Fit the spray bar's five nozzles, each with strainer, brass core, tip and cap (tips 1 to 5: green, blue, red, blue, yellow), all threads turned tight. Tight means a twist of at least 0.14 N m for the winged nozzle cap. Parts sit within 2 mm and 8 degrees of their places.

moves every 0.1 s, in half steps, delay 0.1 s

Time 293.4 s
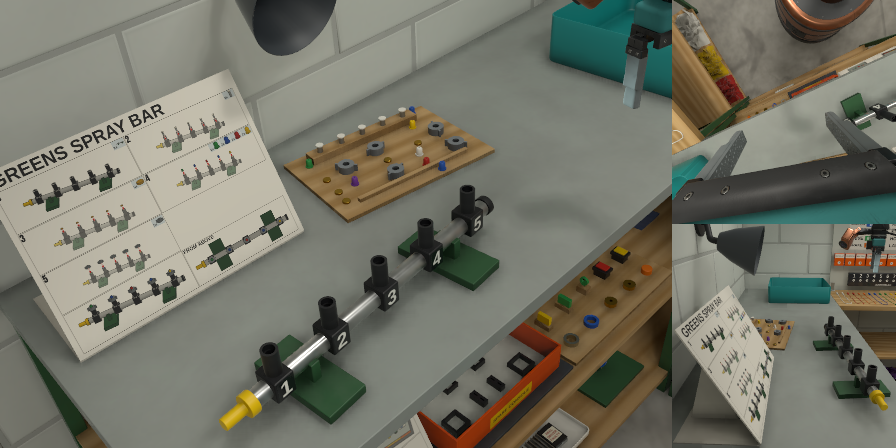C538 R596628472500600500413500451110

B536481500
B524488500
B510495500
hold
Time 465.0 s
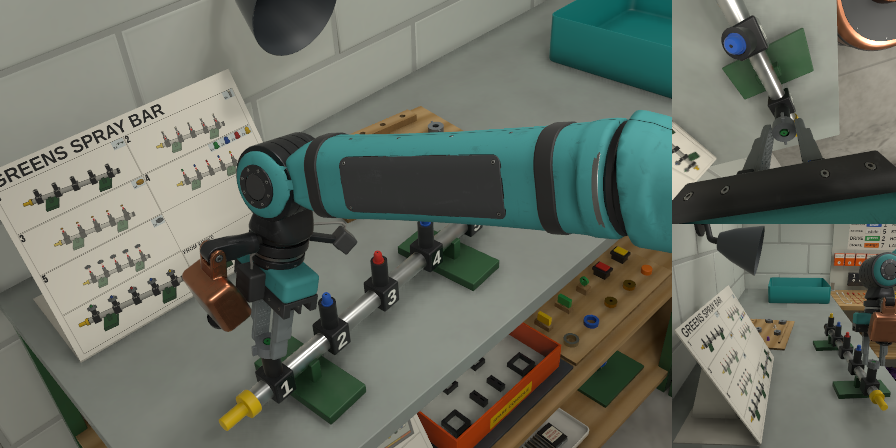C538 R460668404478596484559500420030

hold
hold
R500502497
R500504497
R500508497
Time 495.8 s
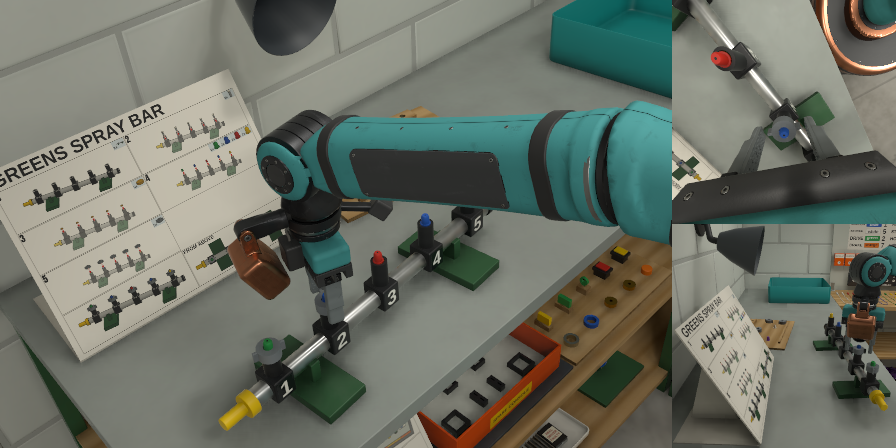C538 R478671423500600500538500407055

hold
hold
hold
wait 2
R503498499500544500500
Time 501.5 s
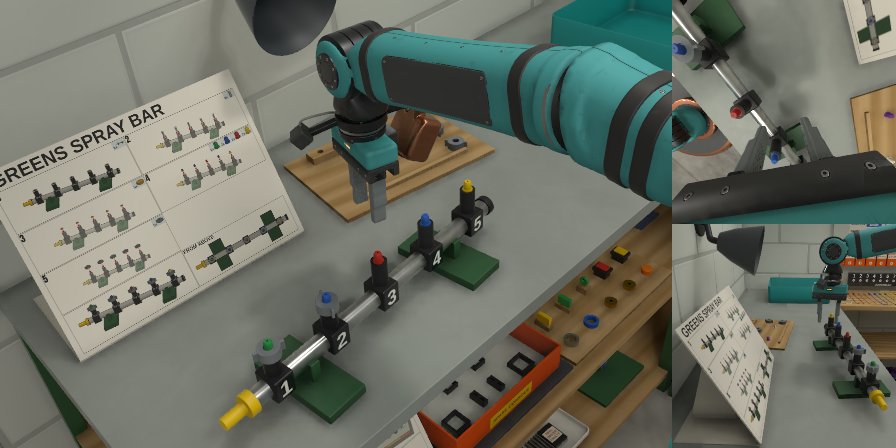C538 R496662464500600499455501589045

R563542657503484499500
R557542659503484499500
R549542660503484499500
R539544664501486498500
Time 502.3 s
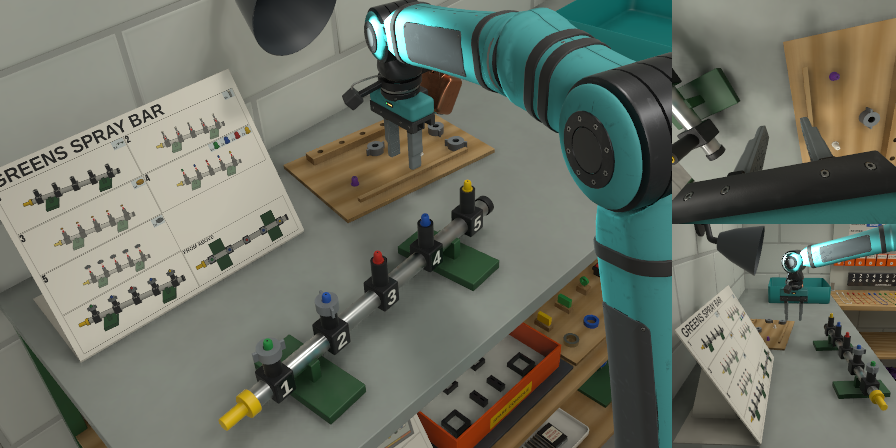C538 R511675515500600499442501581045

R452542656503492500500
R444540641
R446540622503494500500
R457538591
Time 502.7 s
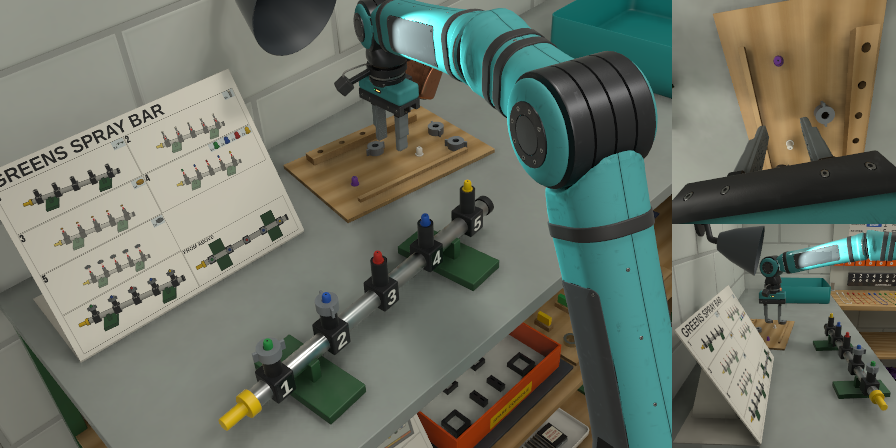C538 R505682540500600499438500579045

R470534560
R482524532
hold
hold
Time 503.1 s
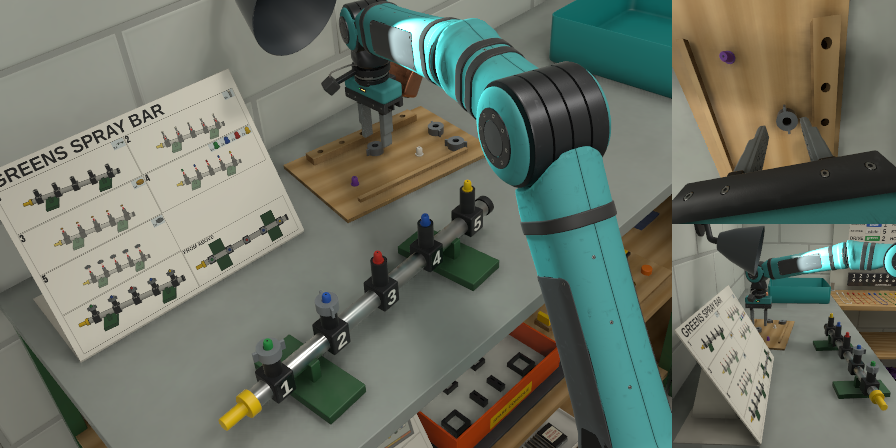C538 R500688552500600500437500577045

hold
hold
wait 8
R497506495
R495514493
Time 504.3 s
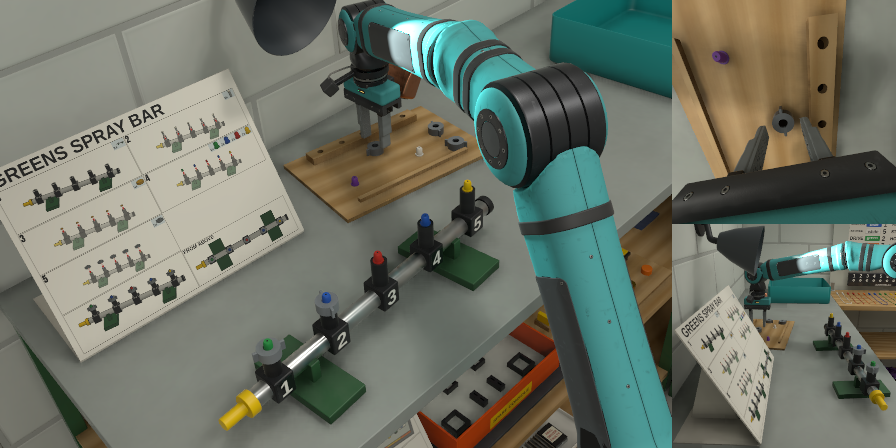C538 R499689553500600500437500578045

R495522493
R498522496
R500516497
hold
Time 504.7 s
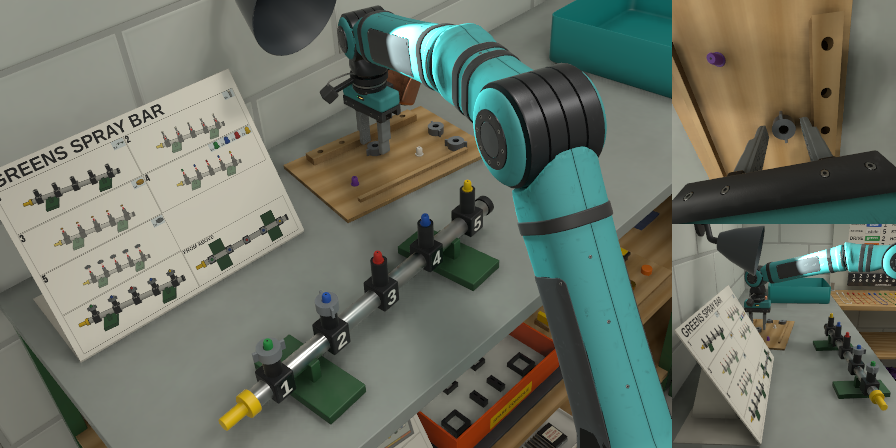C538 R499692553500600500437500578045

hold
R500498497500500500481
hold
hold
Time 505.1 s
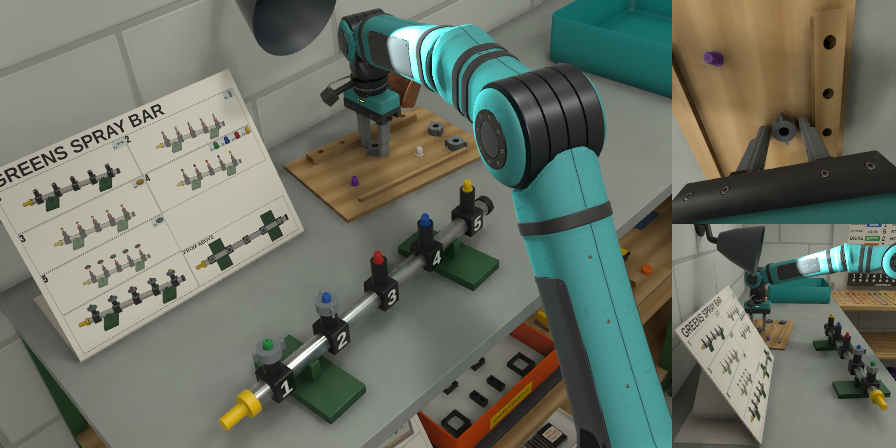C538 R499693552500600500437500578031

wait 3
R500478497
R505458491500498500500
R517438467500490500500
R531430437500478500500
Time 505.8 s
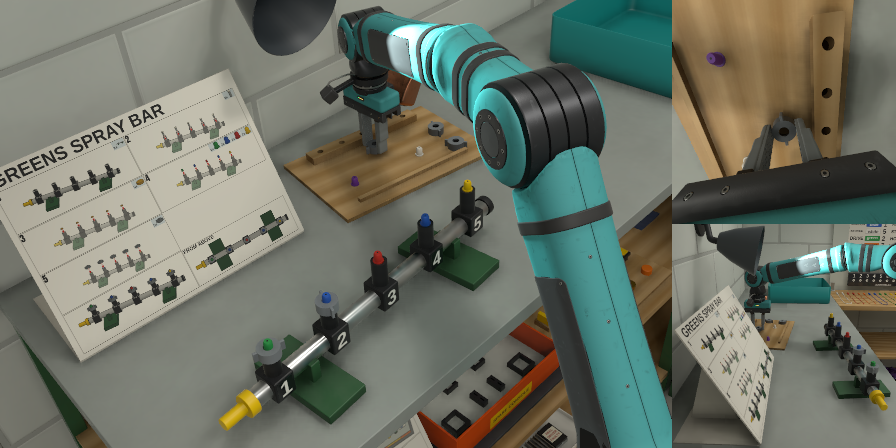C538 R499691552500600500437500577031

R543434403500458500500
R547440376500440500500
R538452363500426500500
R523458363500418500500
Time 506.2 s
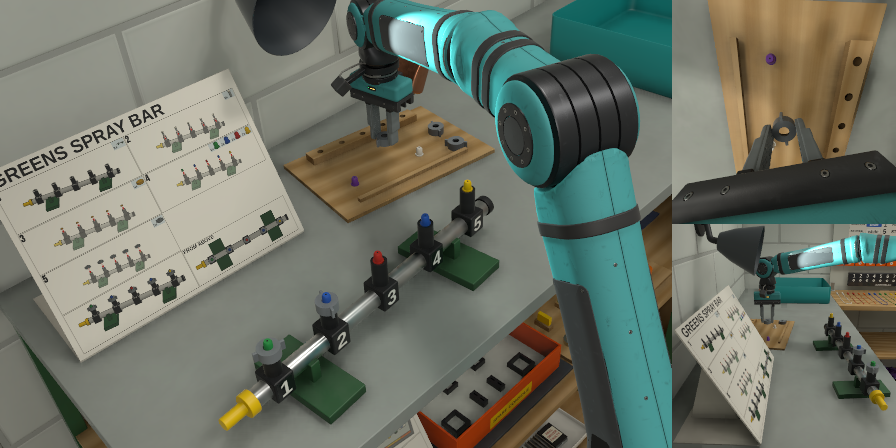C538 R504681540500600500423500564031

R509464371499412498500
R500468383499410498500
R496472393500410500500
R493474401500410500500
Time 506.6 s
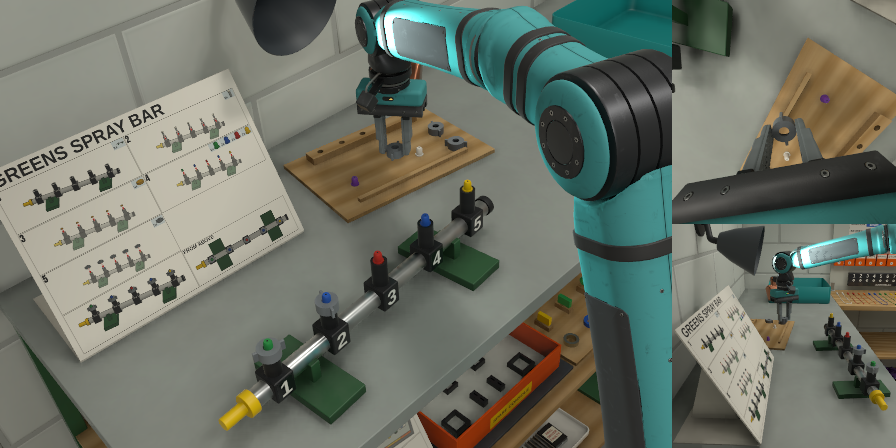C538 R507675519500600500403500523031

R492476406498410500500
R490476408498410500500
R489478411498410500500
R489476412500410500500
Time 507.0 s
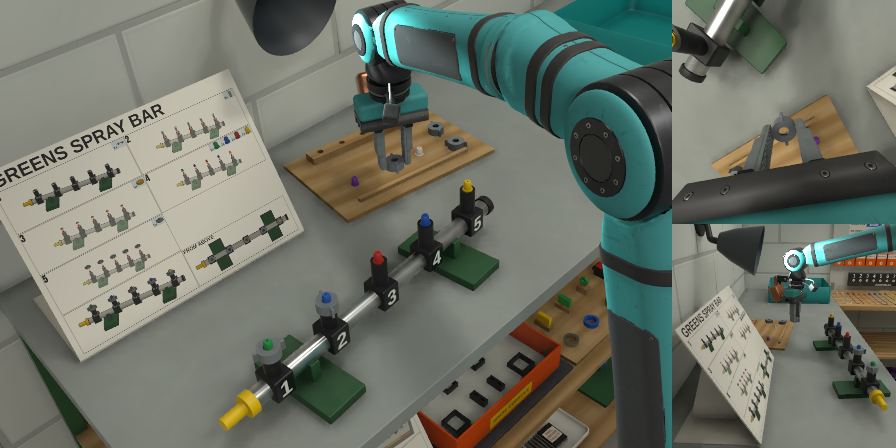C538 R506672504500600500404500473031

R489478411500408500500
R487476410500408500500
R487476405499410502500
R486474400499410501500
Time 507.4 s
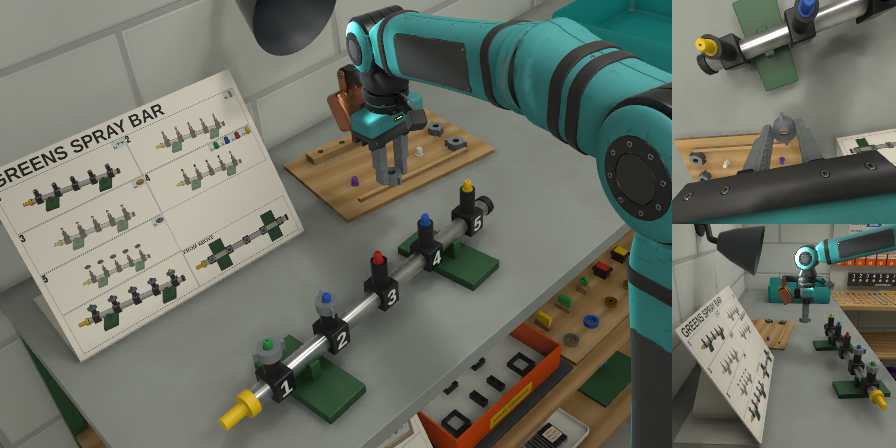C538 R504669490501600500429501430031

R484472390498410501500
R483472379500410500500
R478470363500412500500
R476470353500418500500
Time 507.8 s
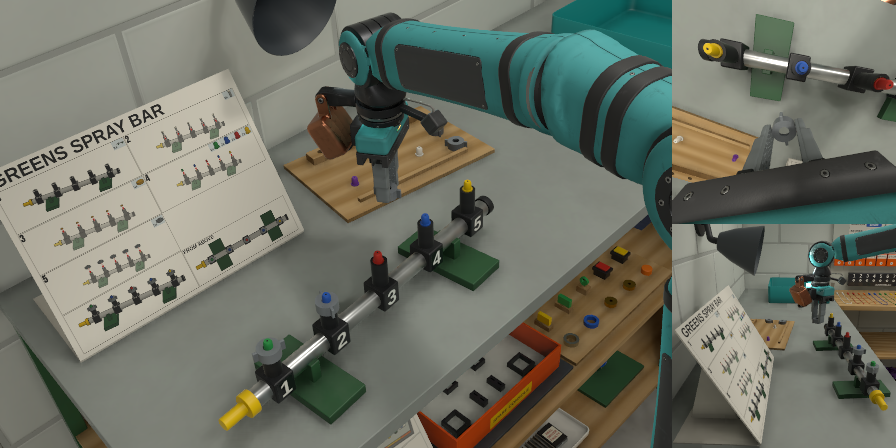C538 R501665474500600500471500404031

R477474354498432500500
R480482367498446500500
R486496397498466500500
R490508428
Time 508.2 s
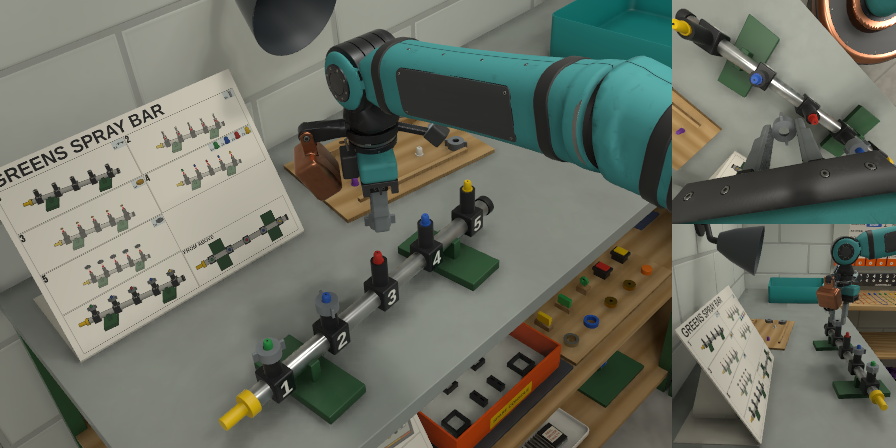C538 R498661451500600501511501401031

R494510461
hold
hold
hold
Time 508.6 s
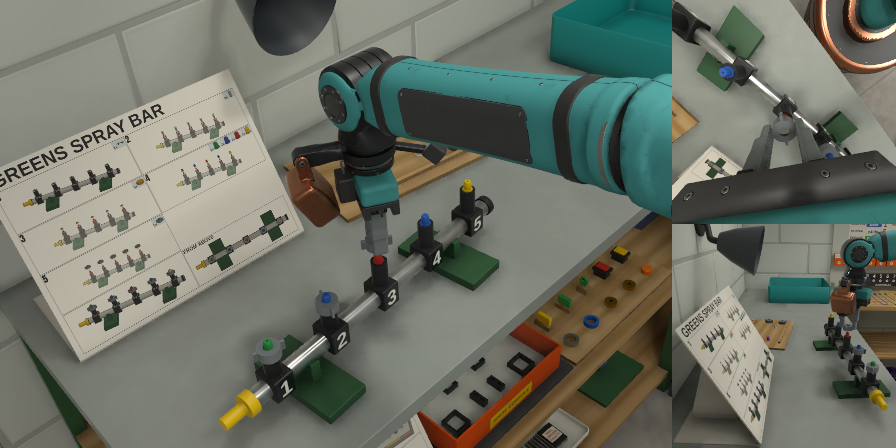C538 R496662442500600500519500402031

hold
hold
R502498498
hold
hold
R502498498
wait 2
R502502498
R502506498
R502510498
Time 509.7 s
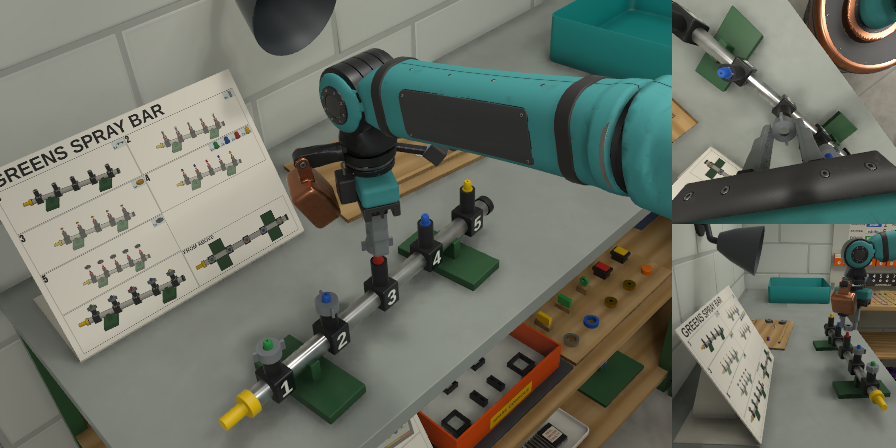C538 R496662442500600500519500402031

R502512498
R500512498
R500512498
R500512500
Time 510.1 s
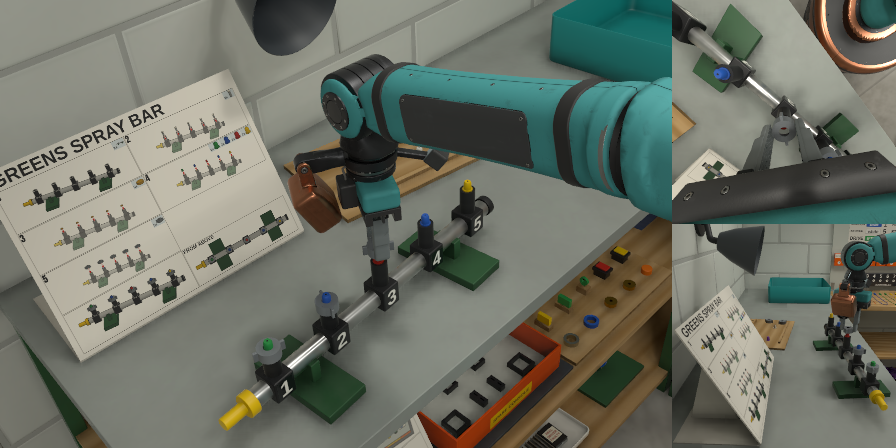C538 R497664442500600500519500402031

R502514500
R502514498
R502514498
R500512498
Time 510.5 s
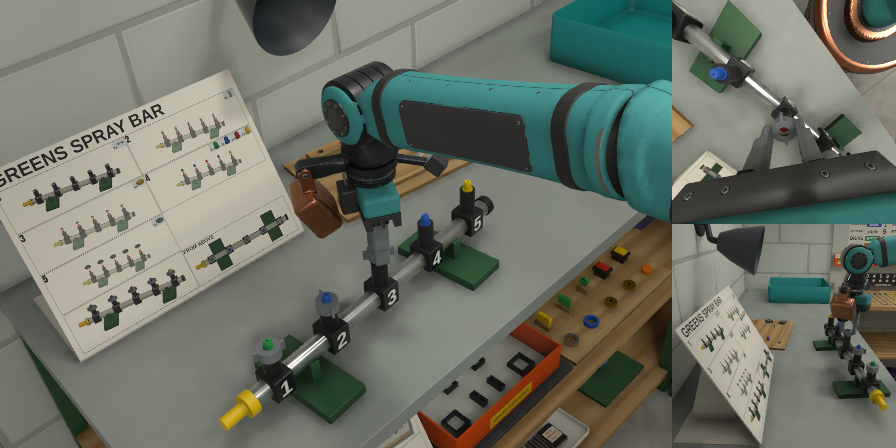C538 R497667442500600500519500402031

R500512498
R500512498
R500498498
hold
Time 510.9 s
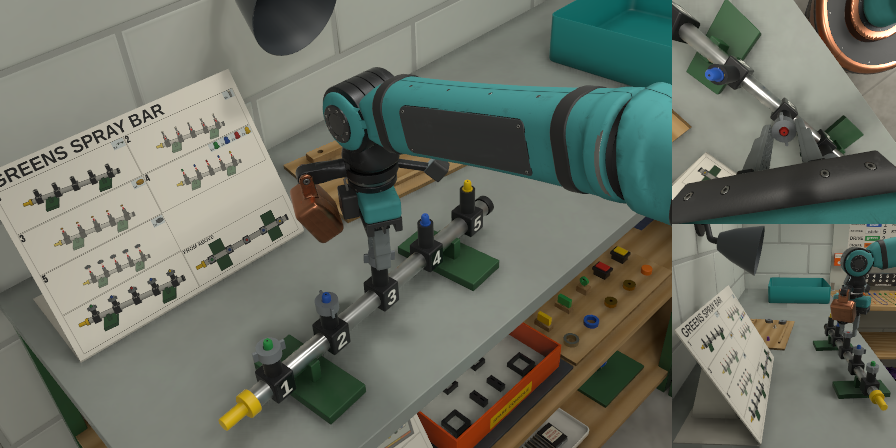C538 R497669442500600500519500402031

hold
hold
hold
hold
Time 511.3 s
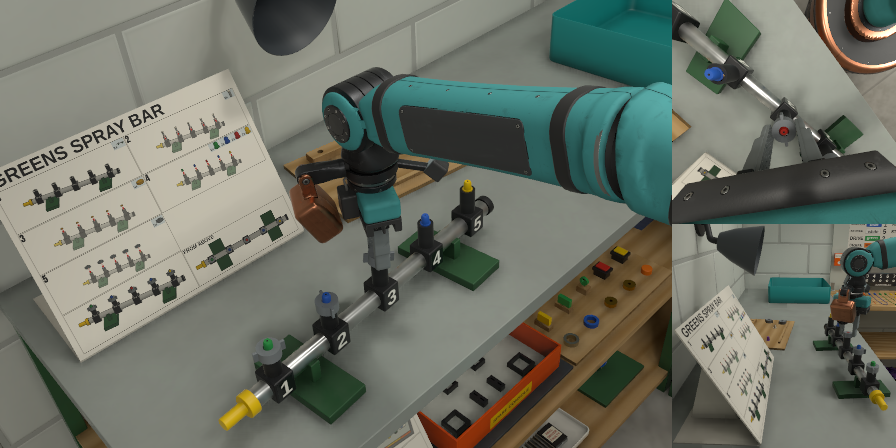C538 R497668442500600500519500402031

hold
hold
R500500498
hold
R500500500
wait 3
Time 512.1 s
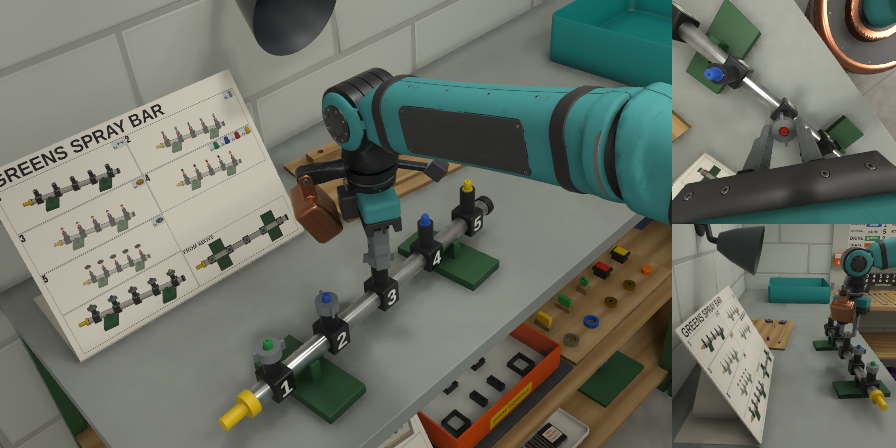C538 R496669442501600500519500402031

hold
R500502498
R500506498
R498510498
R500508498
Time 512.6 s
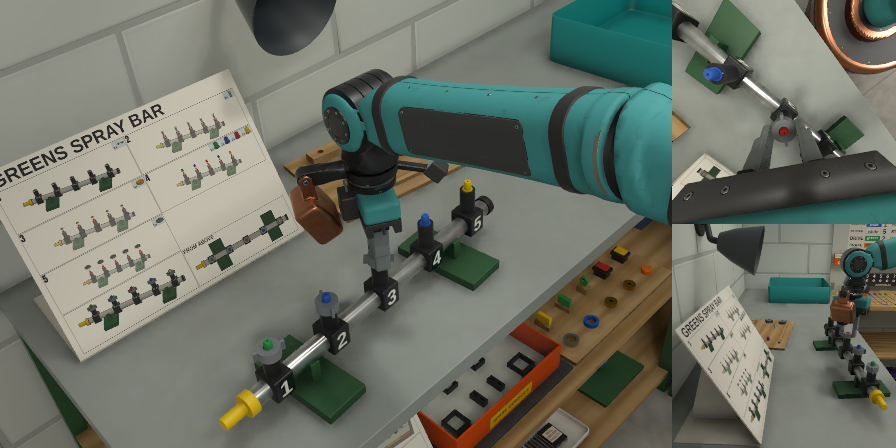C538 R496669442500600500519500402031

hold
R500502498
hold
hold
R500502500500544500500
